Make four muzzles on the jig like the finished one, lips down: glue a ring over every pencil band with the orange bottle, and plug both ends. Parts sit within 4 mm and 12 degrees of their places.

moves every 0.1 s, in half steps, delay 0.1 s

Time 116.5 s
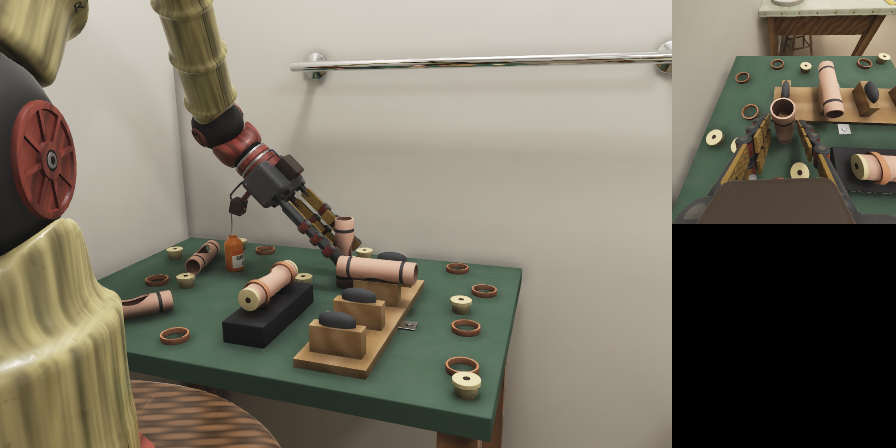C515 R499569470568570479471500404044e452450405

hold
hold
R503498498
R505498497
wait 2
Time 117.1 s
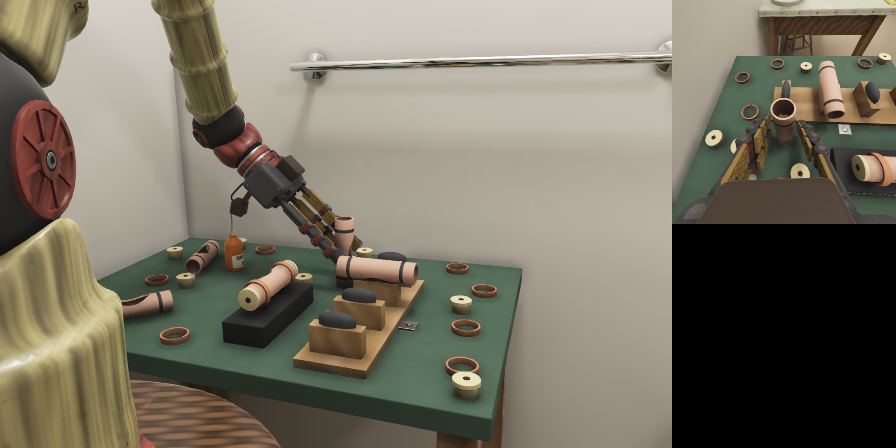C515 R500569470568570479471500404044e452450405

hold
R504496495
R508496493500500500477
hold
hold
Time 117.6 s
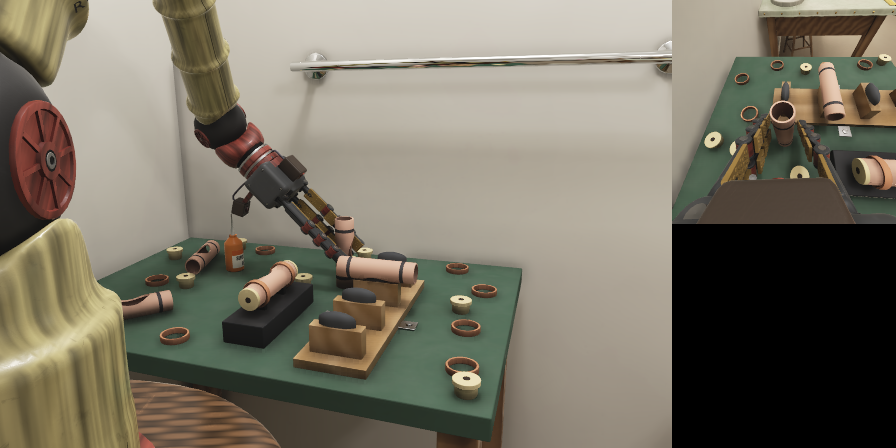C515 R501569469568570479471500404044e452449405

hold
hold
hold
hold
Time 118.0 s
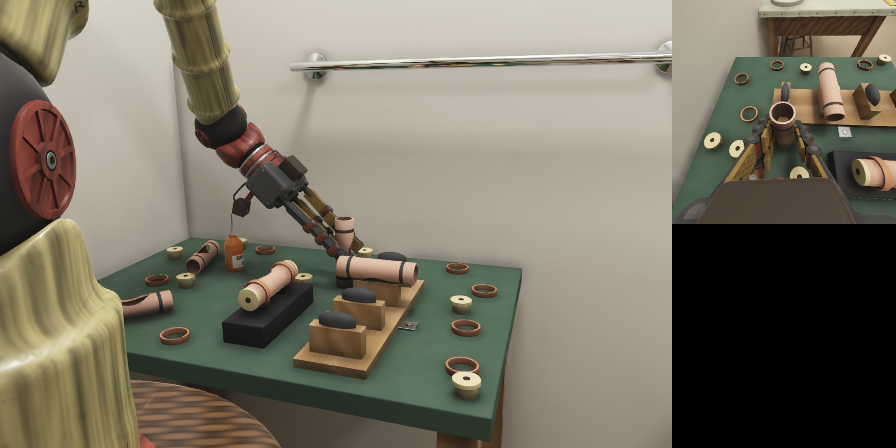C515 R501569469568570479471500404029e452449405

hold
hold
hold
R502496499501500502490
hold
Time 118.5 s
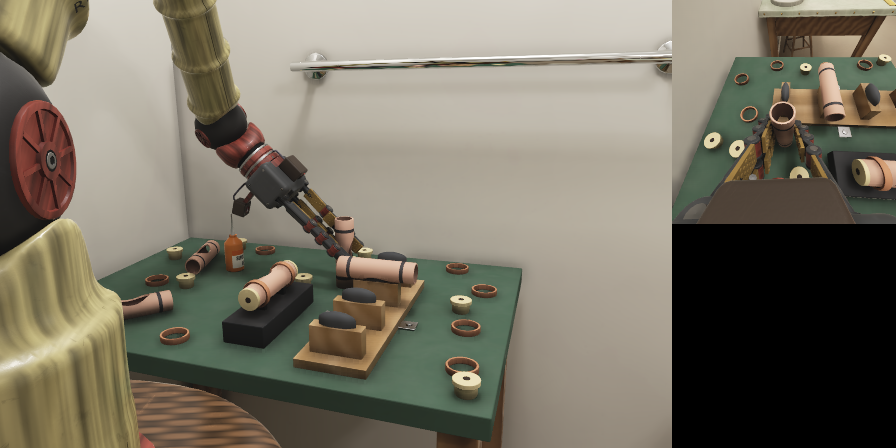C515 R501569469568570479471500404028e452449405

hold
hold
R501498497
hold
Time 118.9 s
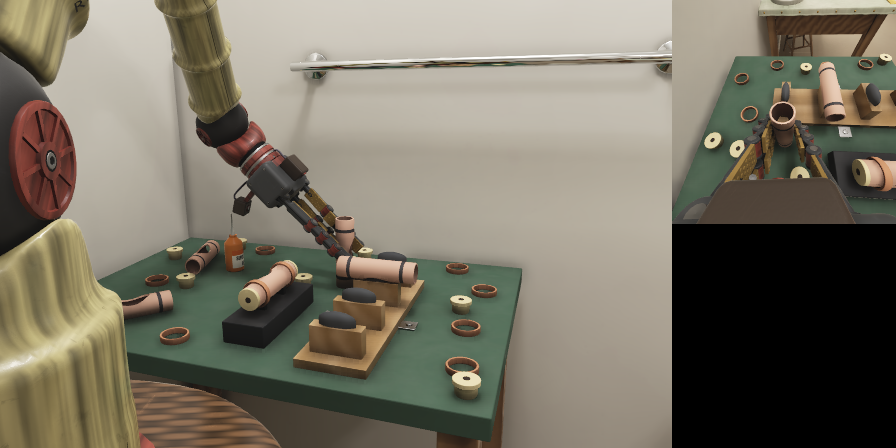C515 R501569469567571479471500404028e453449405

R501496497
R501490497
R502482496501500502500
R507470496503500510500
R511464496508502521500
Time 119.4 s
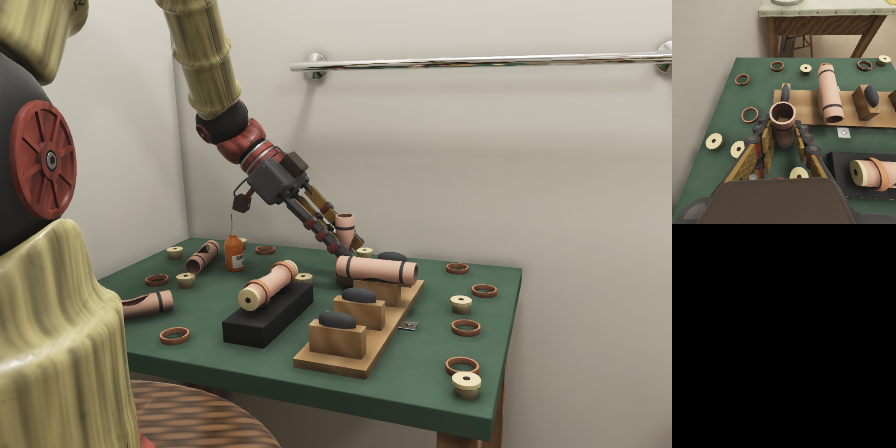C515 R501567469567572480471500404028e453448404

R518464492511504538500
R525470488516504551500
R531474489518504559500
R532478488520504562500
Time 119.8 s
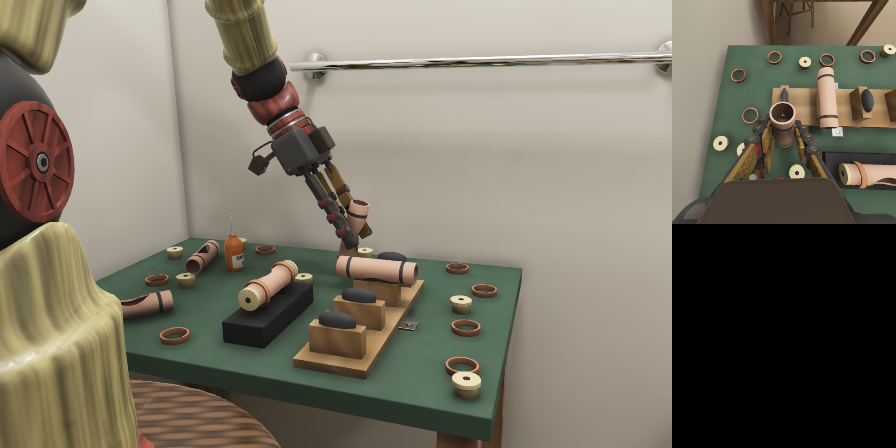C515 R504562468549586484469500405028e460437396

R532482488521504564500
R531484486523504563500
R531486486523504563500
R531486486524504565500
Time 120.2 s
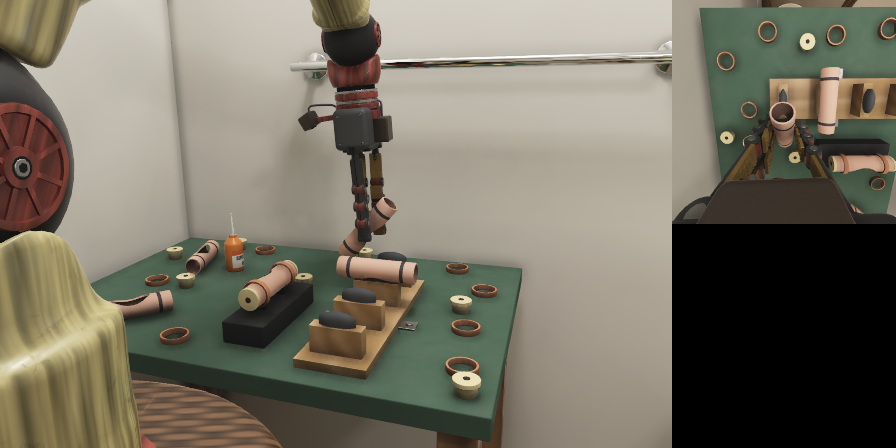C515 R511558465502600499466500406028e476430386

R531488486524504565500
R530490487524504565500
R527494487525502562500
R525498488524502558500
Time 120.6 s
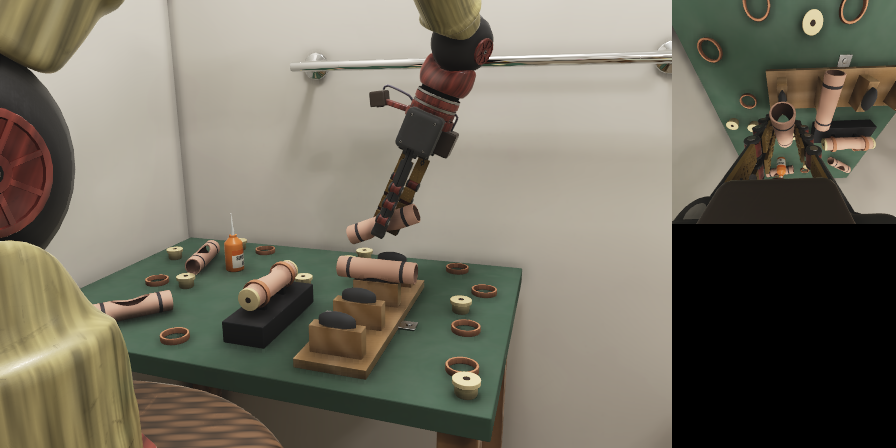C515 R518556463459590515464499407028e494434381

R519508489518502547500
R511516491512502532500
R502518496507502517500
R498514497504500507500
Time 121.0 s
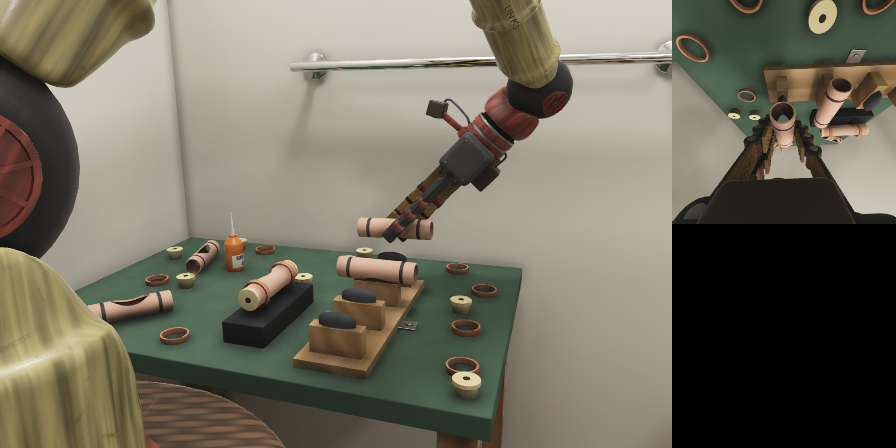C515 R522558462435572525463499407028e509445381

R496506498501500502500
hold
hold
hold
hold
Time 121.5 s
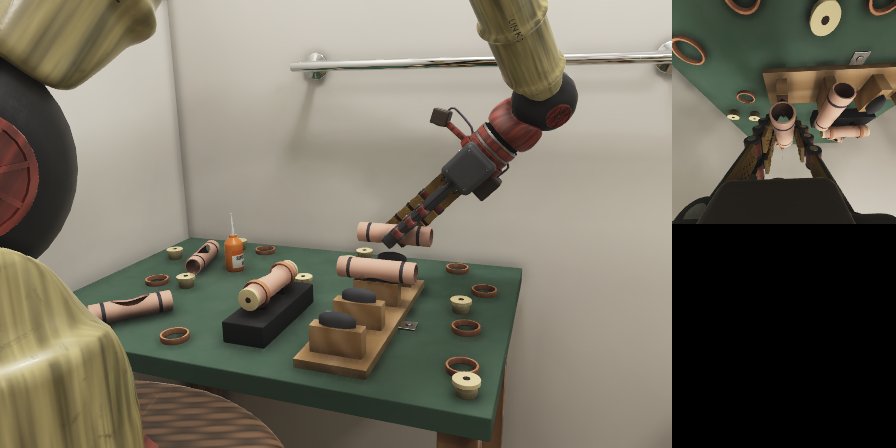C515 R522560462434571526463500407028e511447381

hold
hold
R495496499
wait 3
R495504499499500498500
R493510500
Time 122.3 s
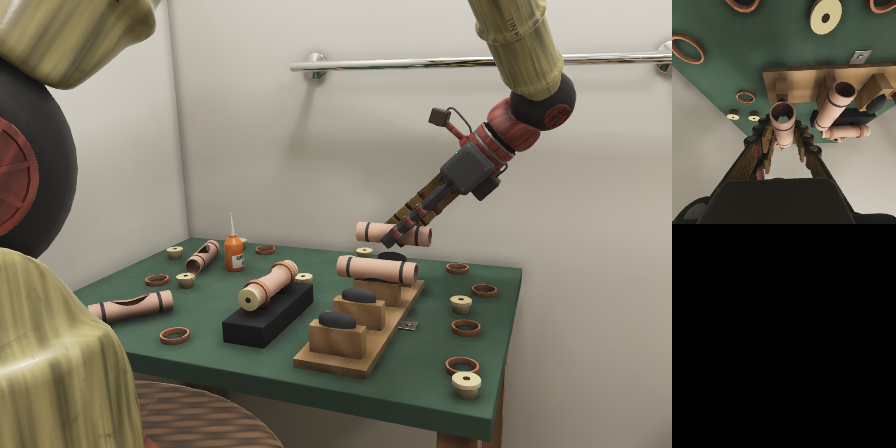C515 R521560462434571526463500407028e510447381

R491518501499500498500
R493522500499500498500
R495526499
R496524500
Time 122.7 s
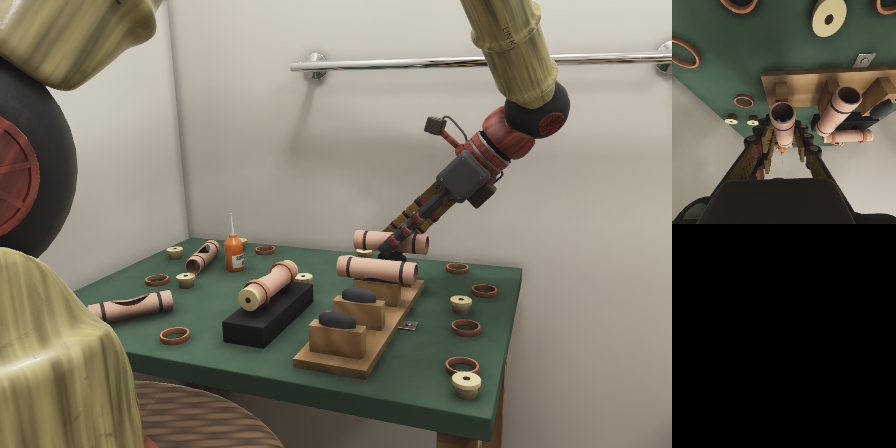C515 R520564462435572525463499407028e510449383

R496524500
R491524501
R488526500
R488528500
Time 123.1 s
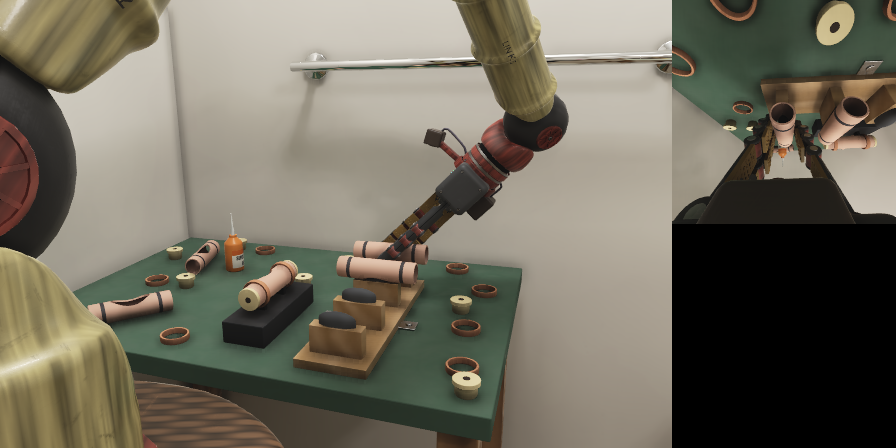C515 R520568462435572525463499407028e511452384

hold
R488528500500500496500
hold
R487528501
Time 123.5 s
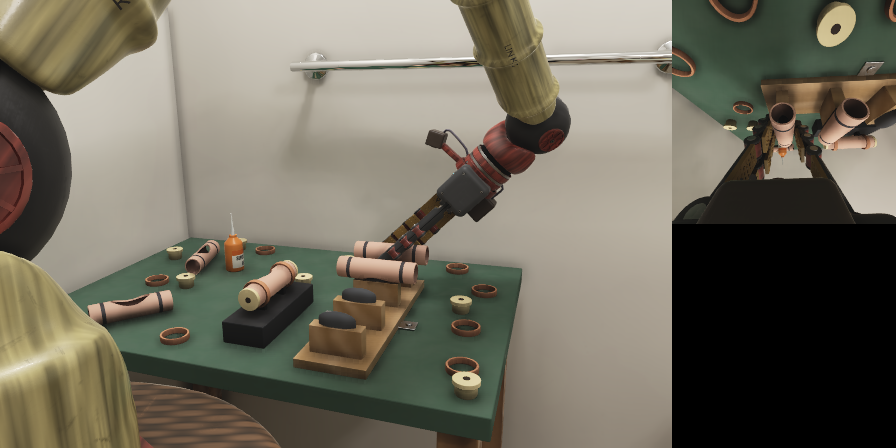C515 R520568462434571526463500407028e512453384

hold
hold
R491512501
R496500498497500495517
R496498498
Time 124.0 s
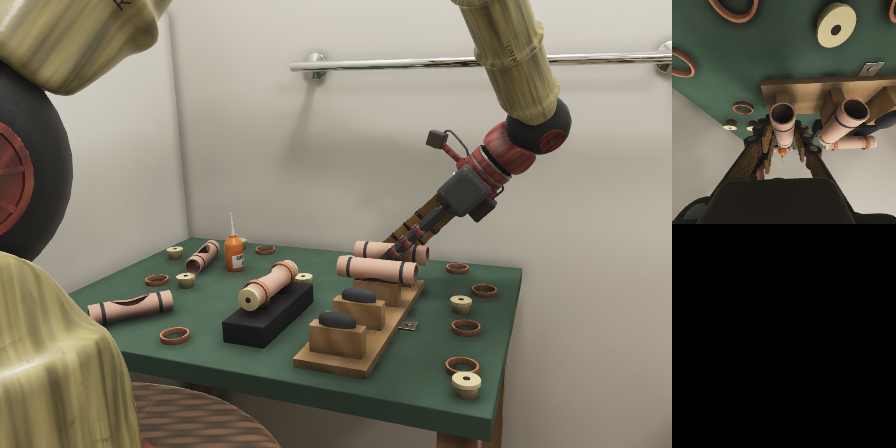C515 R520568462434571526463499407028e512453384

R496498498500500496500
hold
hold
hold
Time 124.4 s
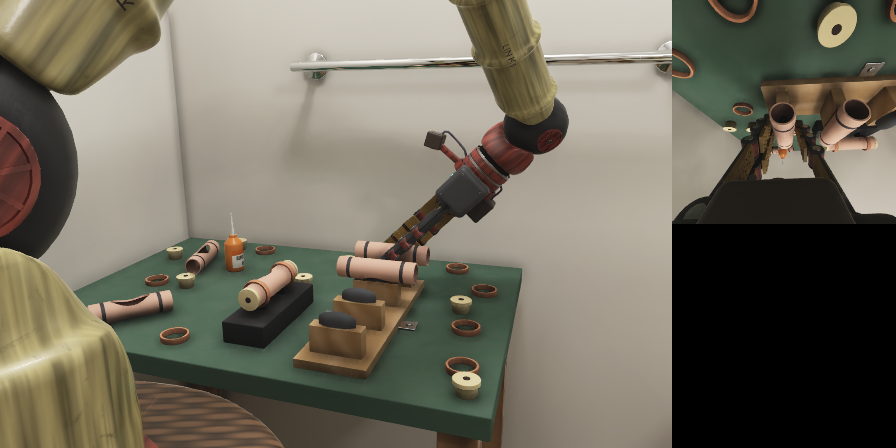C515 R520568462435572525463499407037e511452384

hold
hold
R499494498
R497488499
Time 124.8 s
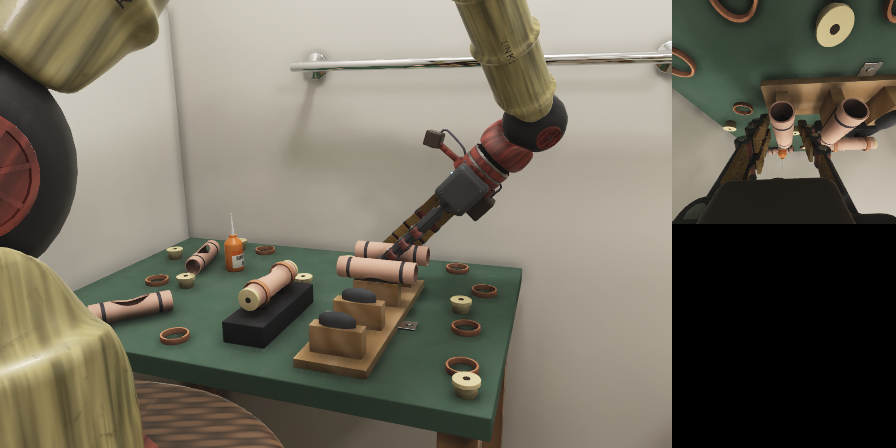C515 R520568462435572525463499407045e511451384

R496476498
R492452498499496498500
R484432496500492496500
R464422493499484494500
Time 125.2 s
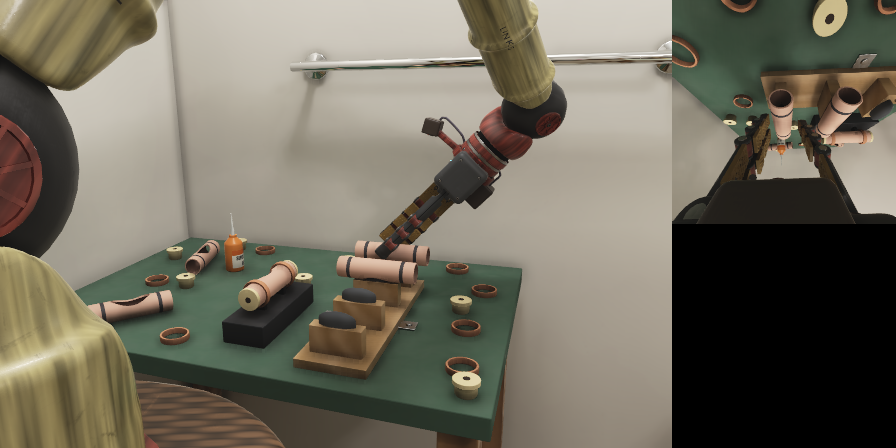C515 R519562462436573524464499407045e510448383

R436428486498478492500
R408446485497472490500
R382468481496468489500
R368486476497466488500
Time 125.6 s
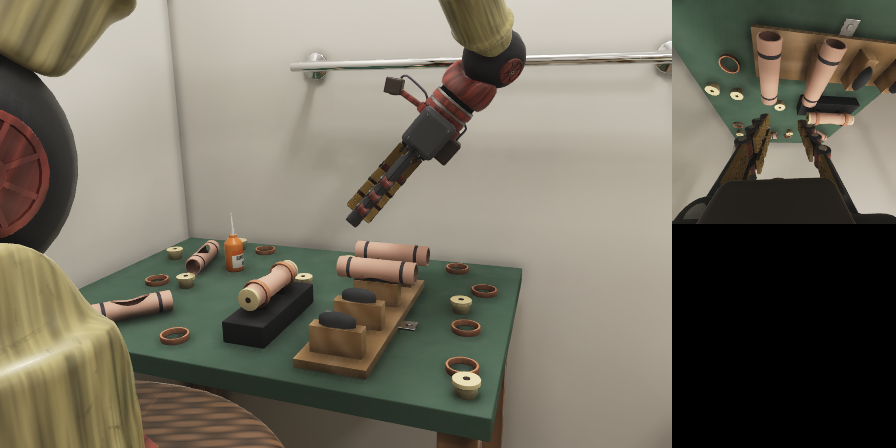C515 R505550460437577513480500402045e499437380

R362492474498466489500
R361496472498466489500
R361496472500466488500
R361496472502466487500
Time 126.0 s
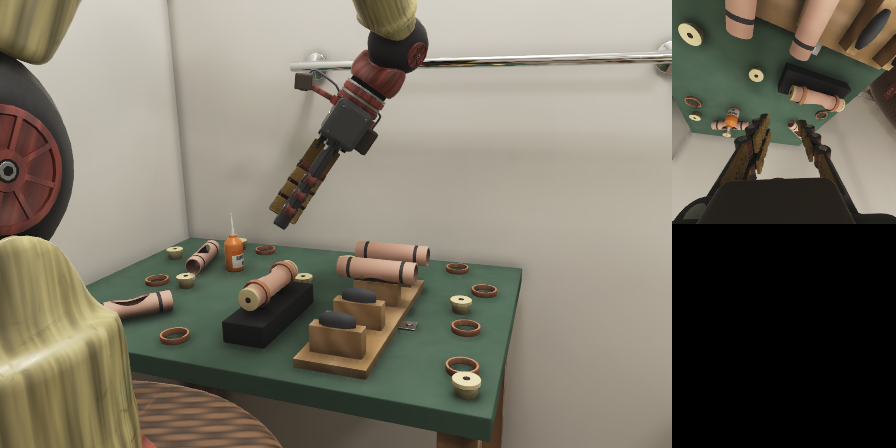C515 R477549455443582498504499400045e483429380

R361498472502466487500
R364508473503466489500
R369524475503466489500
R383544478504468491500
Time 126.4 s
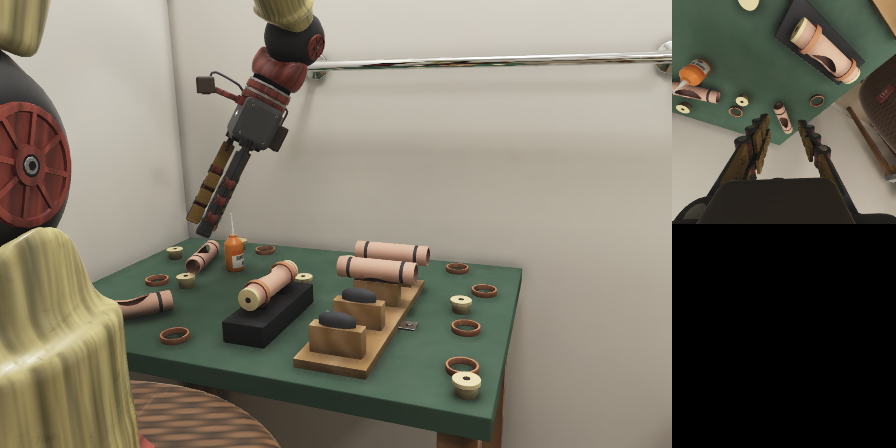C515 R449550449453587486528500404045e466424379

R400560480502472492500
R425562483501480495500
R451556487502486496500
R477538493
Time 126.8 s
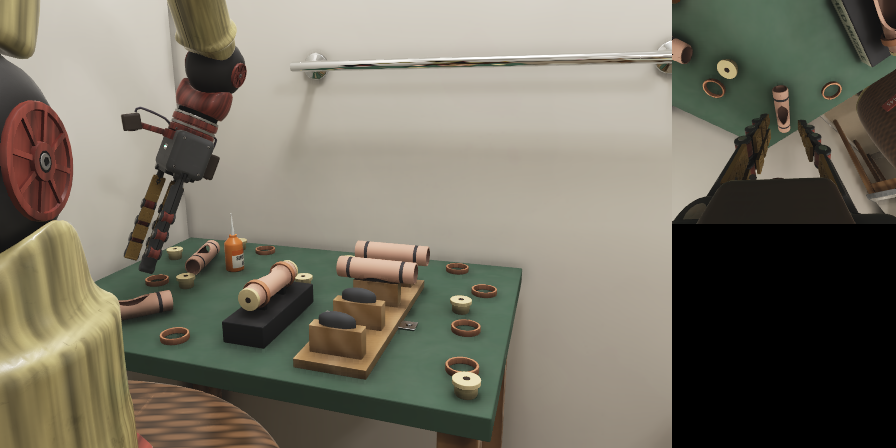C515 R430562446462590480545498410045e454426383

R494522497503498501500
hold
hold
hold
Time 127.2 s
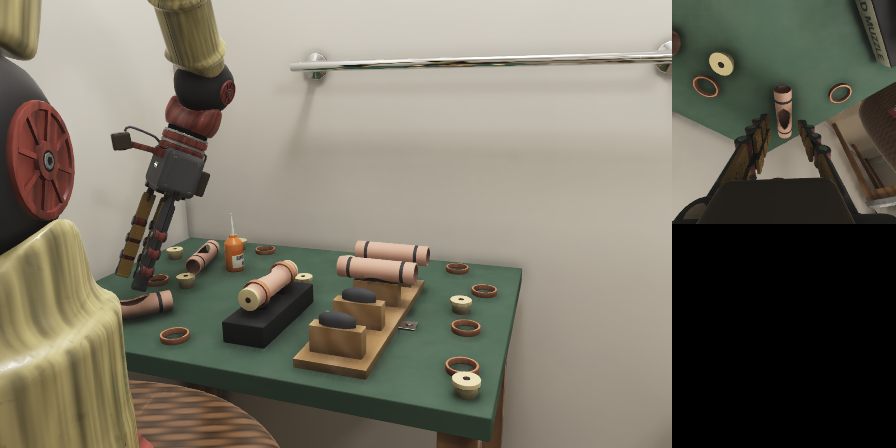C515 R428567445463591480546499411045e452429385

R502498499
hold
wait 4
R503496498
hold
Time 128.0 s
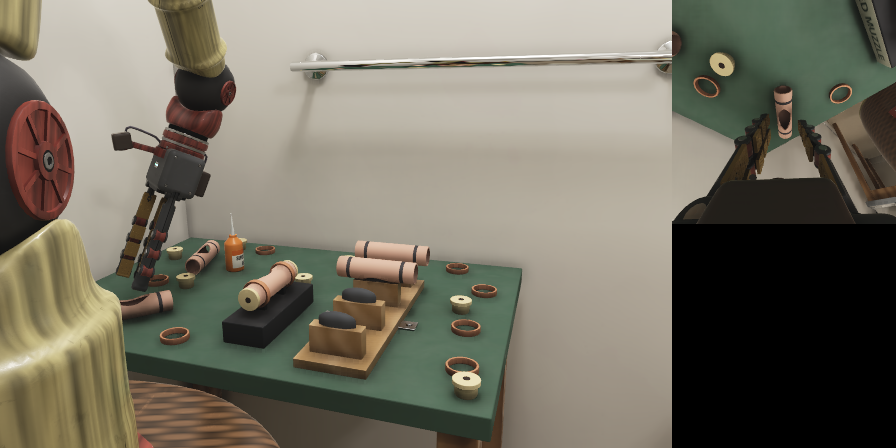C515 R428567445463591480546500411045e452429386

R503496498
hold
hold
R503508498
R506520499
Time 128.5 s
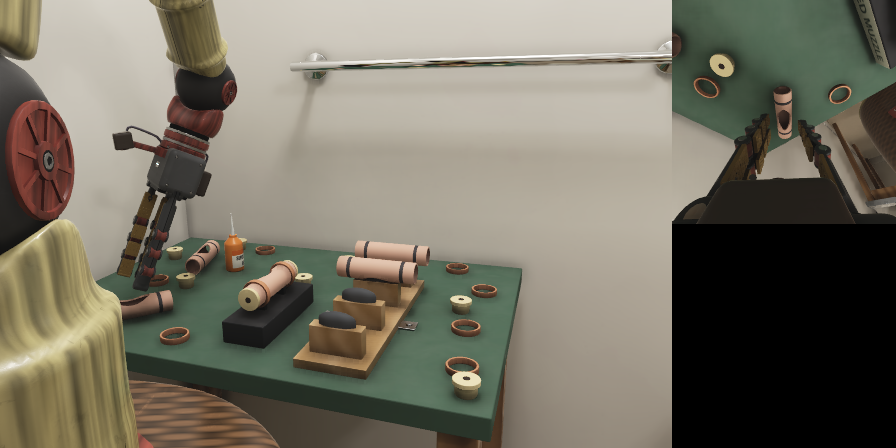C515 R428567445463591480546500411045e452429385

R505530497
R503532498
R501528497
R502520499500500500475
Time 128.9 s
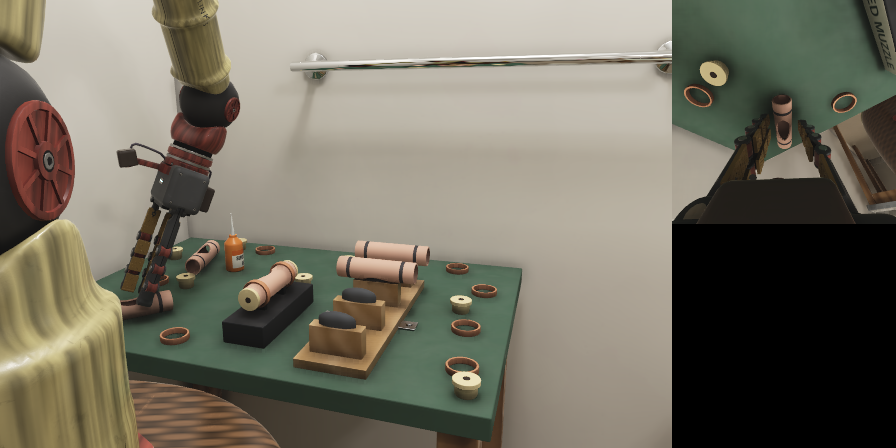C515 R429574445463591480546499411045e453432388

R502508499
hold
R501498497
hold
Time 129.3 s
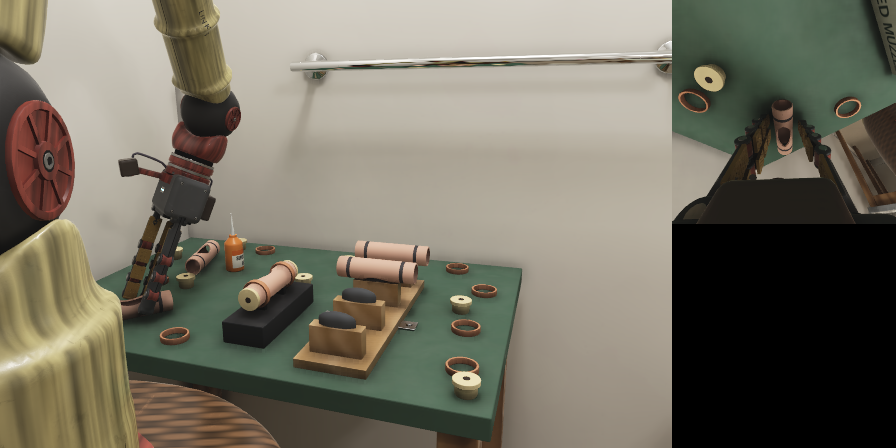C515 R429576445463591480546499411045e453434390

hold
hold
hold
hold
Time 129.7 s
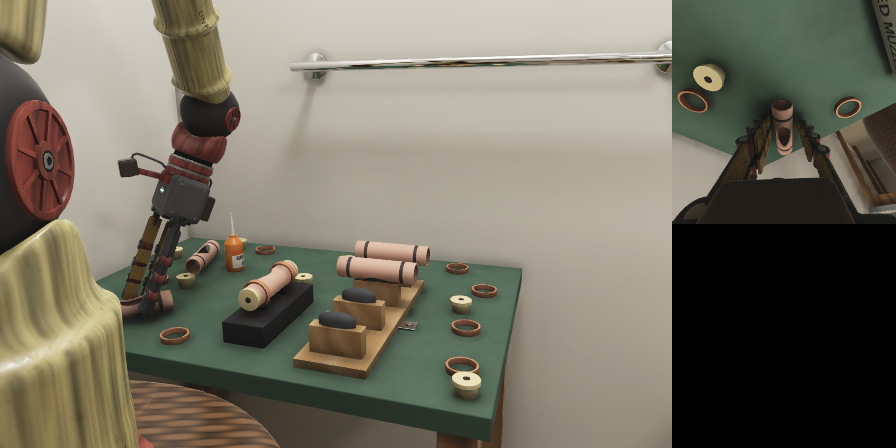C515 R429576445463591480546499411040e453434390

hold
hold
hold
hold
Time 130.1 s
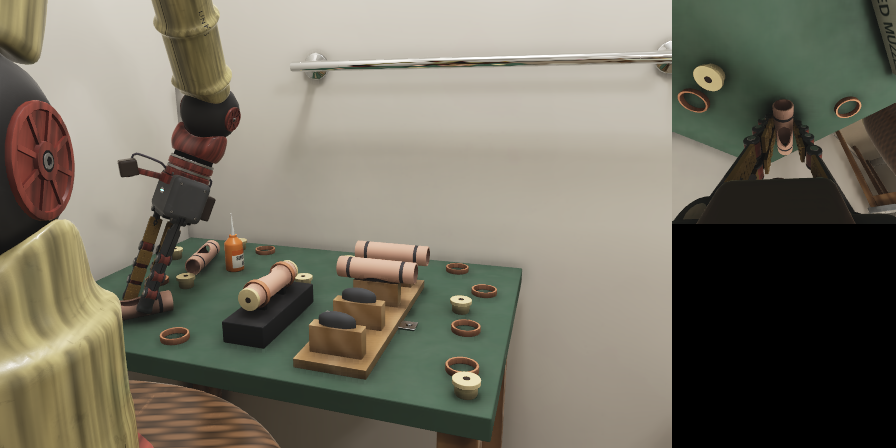C515 R429576445463591480546499411029e453434390

hold
hold
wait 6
R502488499
R504480500502500496500
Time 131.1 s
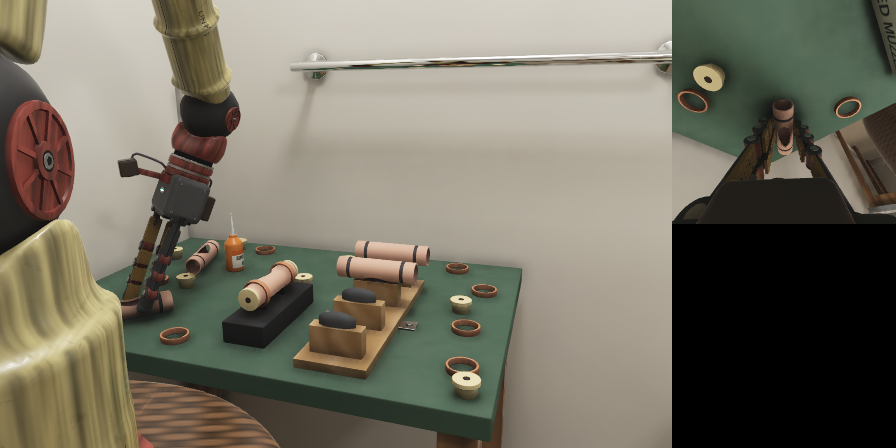C515 R429576445463591480546499411029e453434390

R512464505507502489500
R519454509514502476500
R534448519520506458500
R545448525526508445500
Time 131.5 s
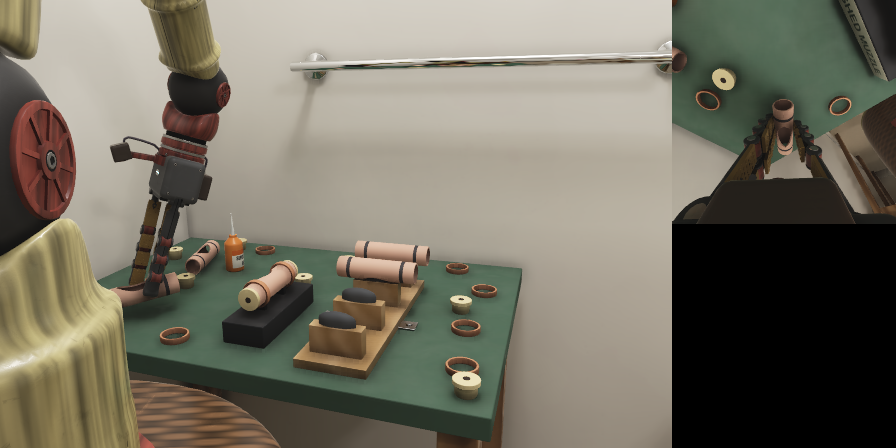C515 R432569447473595486545500411029e451429385

R551454532528508437500
R551462535529508434500
R553474539529510434500
R555480539529510434500
